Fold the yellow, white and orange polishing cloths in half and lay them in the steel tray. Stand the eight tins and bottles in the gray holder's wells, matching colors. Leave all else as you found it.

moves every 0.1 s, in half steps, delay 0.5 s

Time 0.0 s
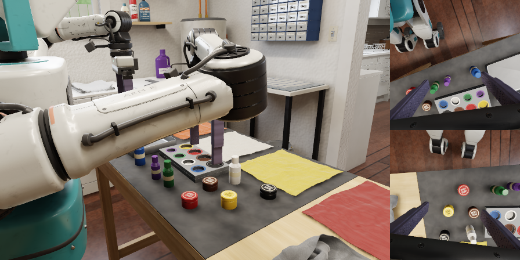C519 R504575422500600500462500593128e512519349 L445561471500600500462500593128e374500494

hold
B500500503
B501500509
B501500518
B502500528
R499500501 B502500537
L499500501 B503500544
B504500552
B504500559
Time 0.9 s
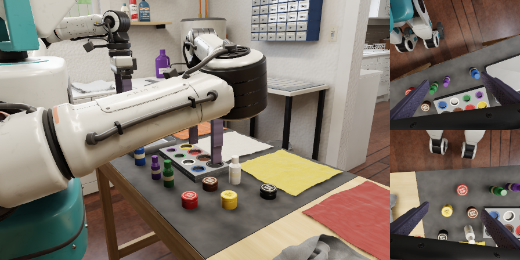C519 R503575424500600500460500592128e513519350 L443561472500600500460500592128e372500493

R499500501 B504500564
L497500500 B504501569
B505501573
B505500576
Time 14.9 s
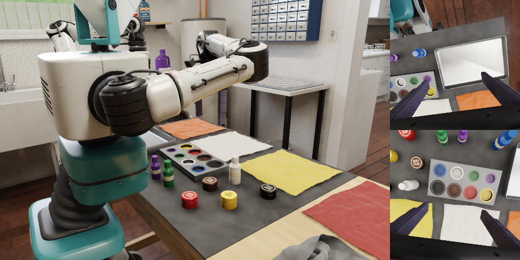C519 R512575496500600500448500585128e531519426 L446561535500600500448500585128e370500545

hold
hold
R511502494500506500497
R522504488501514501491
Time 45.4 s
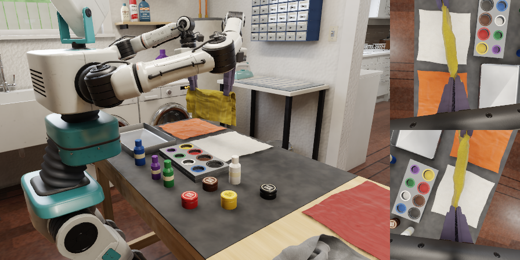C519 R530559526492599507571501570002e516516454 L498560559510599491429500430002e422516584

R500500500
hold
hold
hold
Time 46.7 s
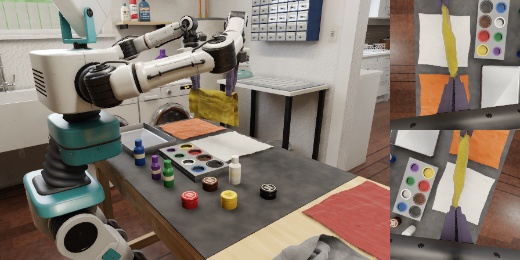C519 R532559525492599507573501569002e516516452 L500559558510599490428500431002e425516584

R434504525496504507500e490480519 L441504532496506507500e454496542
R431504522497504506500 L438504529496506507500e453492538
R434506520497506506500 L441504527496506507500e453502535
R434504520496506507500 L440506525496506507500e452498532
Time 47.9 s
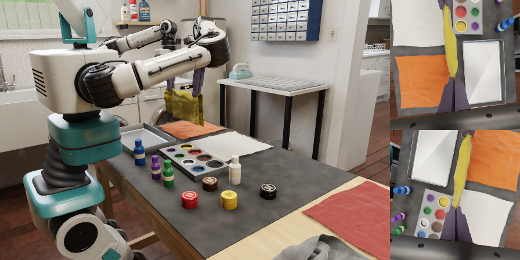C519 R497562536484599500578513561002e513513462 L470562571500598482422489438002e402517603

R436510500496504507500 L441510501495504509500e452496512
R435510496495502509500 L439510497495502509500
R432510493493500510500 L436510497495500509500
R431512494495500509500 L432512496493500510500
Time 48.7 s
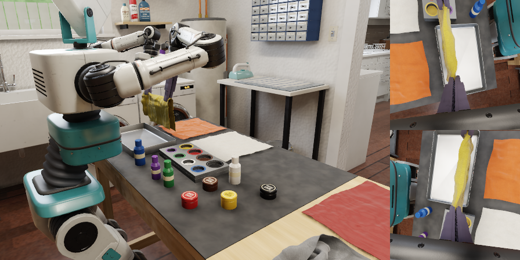C519 R468566536475597495580524555002e510515470 L443566574489596475420476445002e382519610

R439522483495500509500 L437522481495500511500
R444524480495500509500 L443524478495500509500e460508498
R453530477495500509500e500516506 L451530475495500509500
R460536475496500507500e503516500 L460536475496500507500
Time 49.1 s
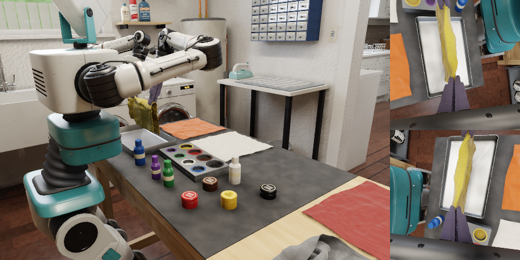C519 R452569534468594491578532554002e509517474 L427570571482594470422468446002e370523612

R471536481 L471536481
R481528488500500503500 L481528488499500501500
R491516495499500501500 L491516495
R499506499
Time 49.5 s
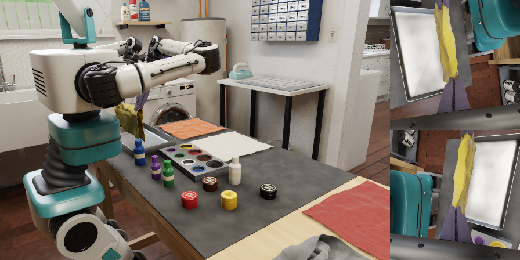C519 R439575529462592486576539552002e508520477 L413575566476591467424461448002e360526612

L500500500
hold
hold
hold
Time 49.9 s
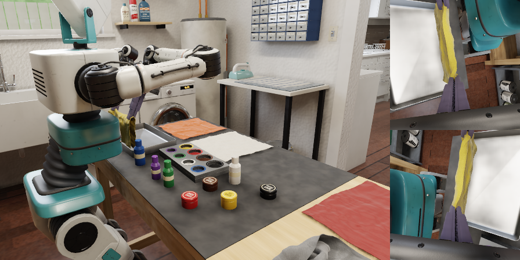C519 R433582525460590485574542552002e508524478 L408582563474590465425458449002e355529611

hold
hold
hold
hold
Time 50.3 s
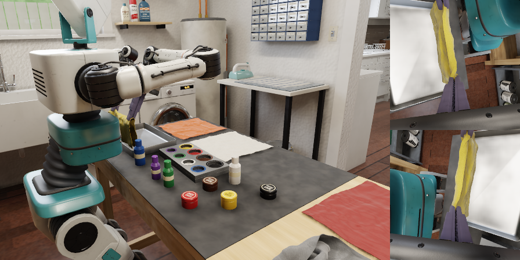C519 R433582525460590485575542552002e508524478 L408582562474590465425458449002e355529611

hold
hold
hold
hold
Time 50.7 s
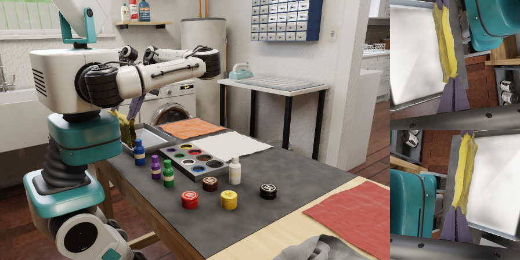C519 R433582525460590485575542552002e508524478 L408582563474590465425458449002e355529611

hold
hold
hold
hold
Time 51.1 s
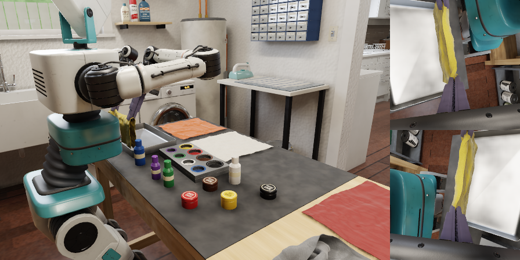C519 R433582525460590485575542552002e508524478 L408582563474590465425458449002e355529611

hold
hold
hold
hold
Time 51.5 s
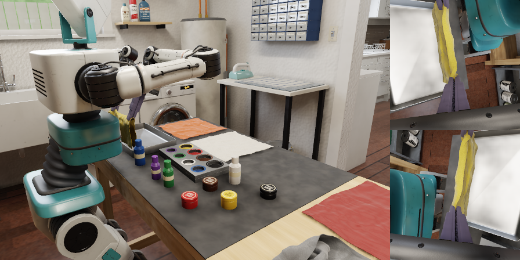C519 R433582525460590485575542552002e508524478 L408582563474590465425458449002e355529611

R504506501 L503506503
R507514504 L506514506
R513520507 L511520508
R516524510 L516524510499500501500
R519524512500502503500 L519524512
R521522512 L521522515
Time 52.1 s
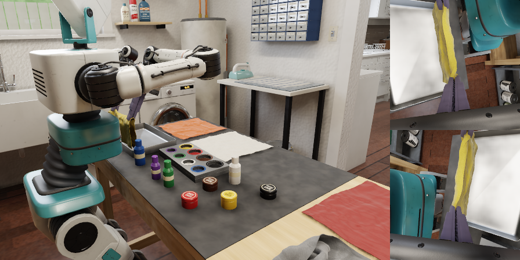C519 R433582525460590485575542552002e508524478 L408582563474590465425458449002e355529611

R523520514499500501500 L521520515500498503500
R521520515 L523518514
R521520515497500503500 L521520515499500501500
R520522514 L520522514497500503500
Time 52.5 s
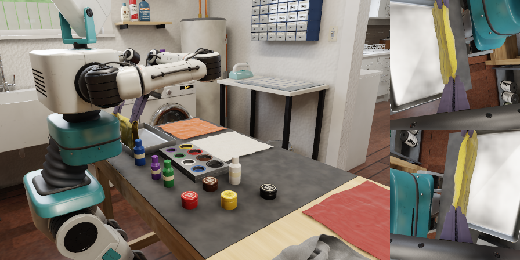C519 R436586527460590484574542552002e508527478 L410586564473589464425457449002e357531612

R519522512499500504500 L519522512496500504500
R520520514499500504500 L519522512
R520522514496500504500 L520522514499500504500
R519522512496500504500 L520522514499500504500
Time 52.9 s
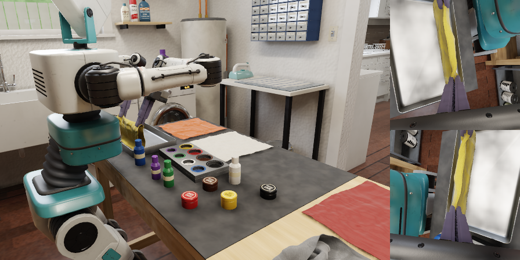C519 R440591530458589484574544551002e509530477 L415591568472589464427456449002e361532612

R519522512497500503500 L520522514497500503500
R519522512497500503500 L519520512497500503500
R520522514499500504500 L519522512497500506500e530502498
R520522514497500506500 L519522512497500506500
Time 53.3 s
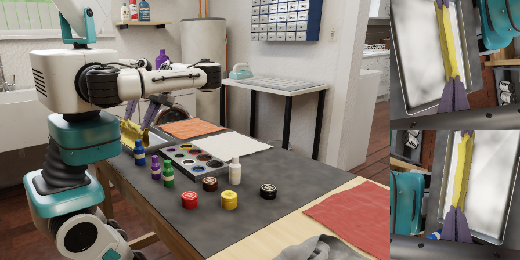C519 R445595533455588483573547550002e509534478 L419596571470587461428453450002e366535613

R519522512496500504500 L520522514497500503500
R519522512497500503500 L519522512497500503500
R519522512497500503500 L519522512499500504500
R519522512499500504500 L519522512499500504500
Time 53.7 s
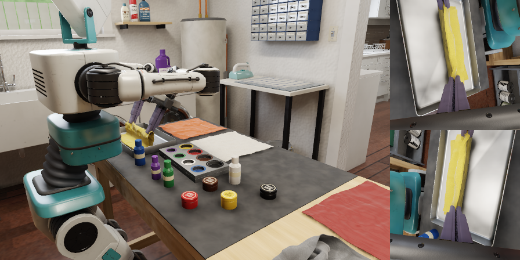C519 R449600536453586480571551549002e507538480 L423600574467585460429449451002e372537613

R514518511499500504500 L514518511497500503500
R510512507 L510512507499500501500
R506506503 L504506504
L501502501
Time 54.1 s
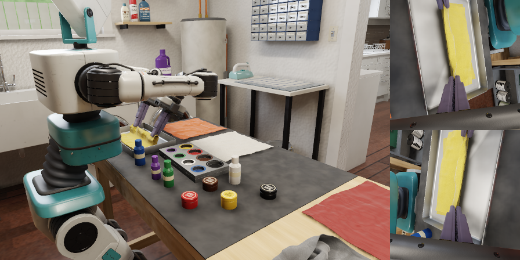C519 R453605539450583478569554548002e506542482 L428605577464583457431445452002e378539612

hold
R500500500499500501500
hold
hold
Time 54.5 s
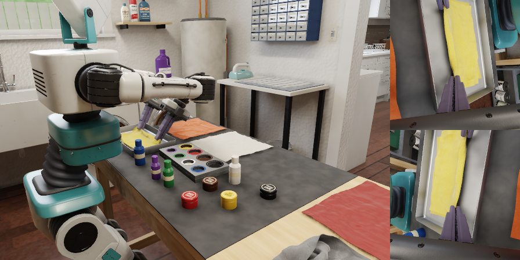C519 R457609542447582477567557547002e504545484 L431609579462581456433443453002e383541611

R500500500500500500518 L500500500499500501518
hold
hold
hold
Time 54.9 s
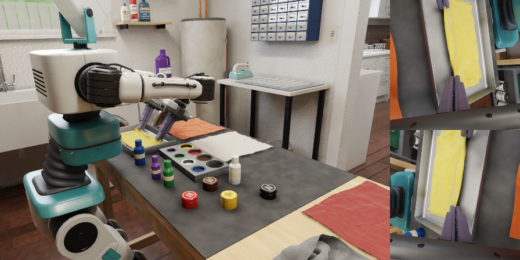C519 R457610542447581476567557547002e504545484 L431610579462581456432443453002e383541611

hold
hold
R500498500
R501494501 L501496501
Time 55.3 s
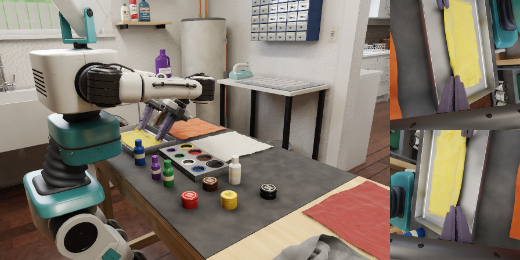C519 R457610542447581476567557547004e504545484 L431610579461581456433442453002e383541611

R506490503 L504490504
R511482505 L510482510
R516476507500500500504 L512476514500500500504
R521468510 L514468517
R526462511500500500510 L520462519500500500510
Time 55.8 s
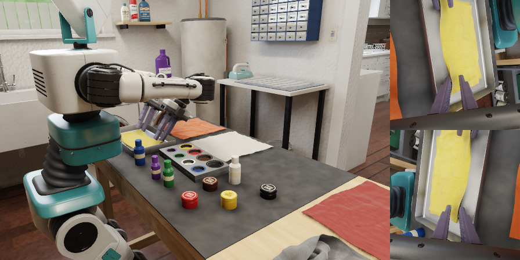C519 R457609542447581476567557547020e504545484 L431610579461581456433442454020e384541611

R527458512 L520458522
R526460511500500500506 L520458522500500500516e520470497
R521466510 L516466518e517466494
R519474507e496490504 L512472514e515468495
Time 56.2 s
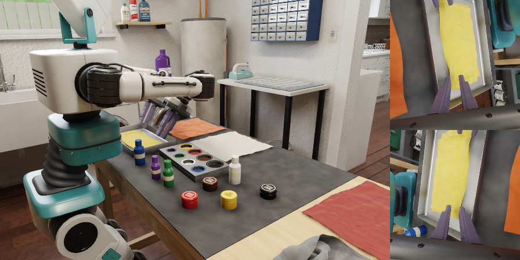C519 R460605543447581476567557547020e504543484 L433605581461581456433442453020e385540611

R510486504e497486506 L507486507
R501496501e499488501
Re499498504
R500500500
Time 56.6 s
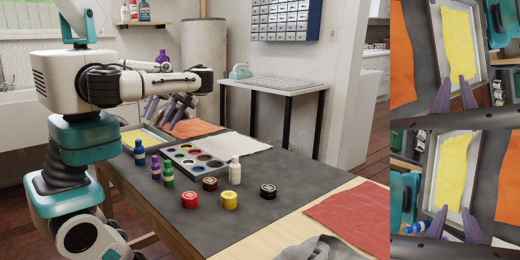C519 R466596546447581477567557547035e503539486 L438596586461581456433442453020e389535610

L500500500
hold
hold
R516496498501500496500 L516496498504500496500
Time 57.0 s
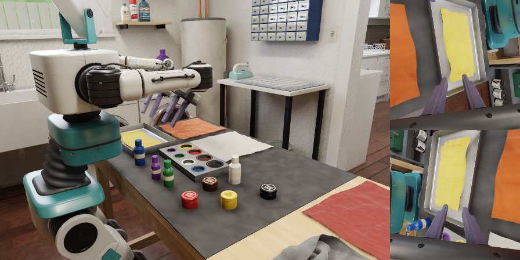C519 R468593546447581477567557547035e502536487 L439593588461581456433442454036e391531609

R534492497504500493503 L535490495505500491503
R552488495507500490500 L555486489508500489500
R566486495508500486504 L570486487510500487504
R572486492511500483500 L575486486510500484500
R572488489511500483500 L575488483511500483500
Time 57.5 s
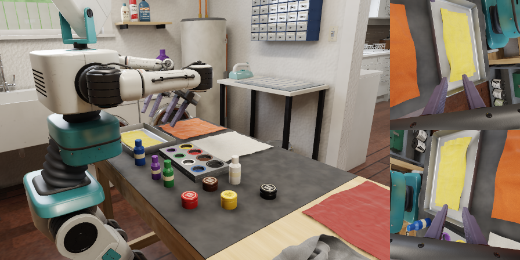C519 R468593546447581477567557547035e502536487 L439593588461581456433442454036e391531609

R570490487510500484500 L573492482511500483500
R569494486510500484504 L573494482511500483503
R568498485510500484500 L572496480508500483500
R565498482510500484500 L572498477508500483500e536486477
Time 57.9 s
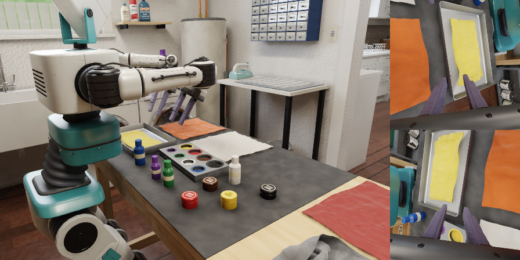C519 R480590545455587482572548550039e506531482 L453590586469587461428452450040e399528606

R565498479510500484500 L570500476510500484500
R565502476510500487500 L569502472510500484500
R566506472507500490500 L569506469507498487500
R567508468507500490500 L572508466505498489500
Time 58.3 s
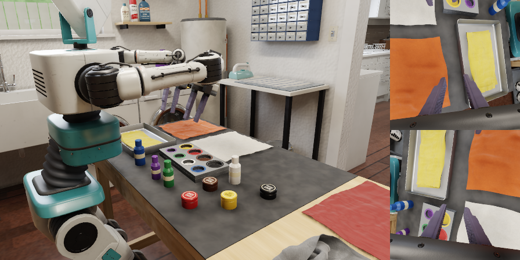C519 R494589543465593488577536553043e509528476 L467589582479592468423464447043e406526602

R567510465507500490500 L571512463505500489500
R566514463504500490500 L570514462505500489500
R564518462504500490500 L569516463505500489500
R562520462507500490500 L566520463504500487500
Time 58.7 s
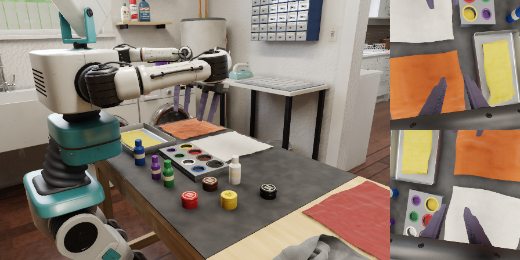C519 R509588538475597496580523555043e513526467 L483588577490596475420477445043e414524597

R557524464507500490500 L563524463504500487500
R555526466505500491500 L557526466505500489500
R552528469505500491500 L552530469504500490500
R543534472504500493500 L545536474505500491500
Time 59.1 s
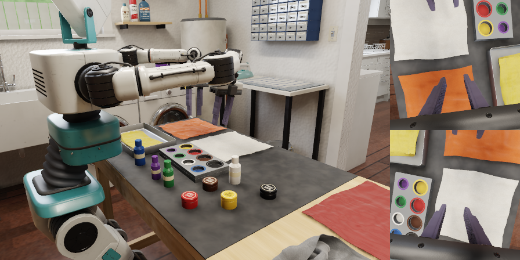C519 R524591531482598500582514556043e516527458 L499591569498598479418486444043e425526587

R534550477503500494500 L538548478504500493500
R527560484501500496500 L527560484
R514556491 L515556493
R504540499501500499500e500508497 L506540497
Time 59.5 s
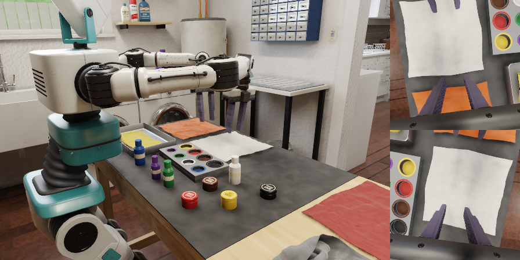C519 R537596523489599505582506557043e518529449 L513596561506598482418495444043e433529576

R500520500e500500497 L500520500
hold
hold
hold
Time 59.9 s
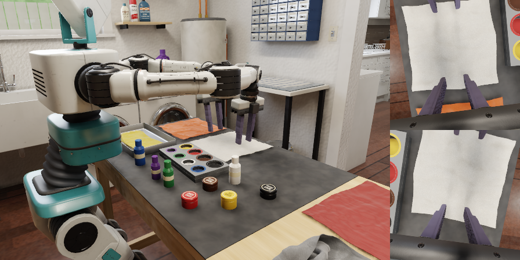C519 R545607518494599508582501557043e519534445 L521607556510598484417500444043e439535567

R500502500 L500502500
R500504500 L500504500
R499508501 L501504499
R499508501 L501504499
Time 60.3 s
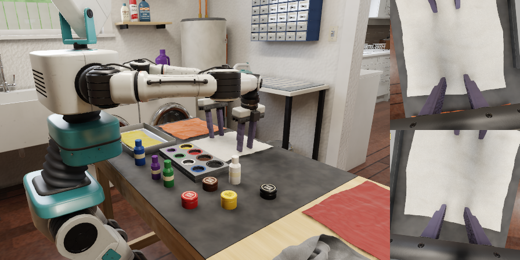C519 R546612518494599508582500557043e519535444 L521612556510598485417500444043e440538565

R500508500 L500504500
R500506500 L500504500
L500504500
R500504500 L499504499
R499506501 L500504500
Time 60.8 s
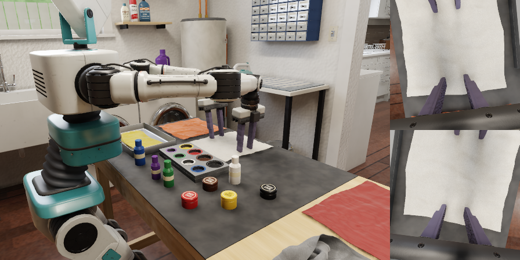C519 R546613518494599508582500557043e519536445 L522613556511598485417500444043e440539564

R499506501 L500504500
R499508501 L501504499
R499510501
L501504499
